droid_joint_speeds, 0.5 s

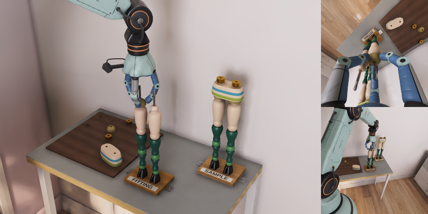R joints 33 30 83 4 61 -63, 463 -305 1029, 0 0 -100, 88 47 0, 26, tips 0 -21 146, 19 11 146, -18 11 146. Torso joints 291. Camera -302 -1070 1620, 65 58 -50, 66 -75 -1

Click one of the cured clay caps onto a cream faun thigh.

[0.00, 0.05, 0.02, 0.00, -0.06, 0.00, 0.92, 0.000, 0.014, -0.008, -0.018, -0.010, -0.014, 0.018, -0.010, -0.014, -0.001]
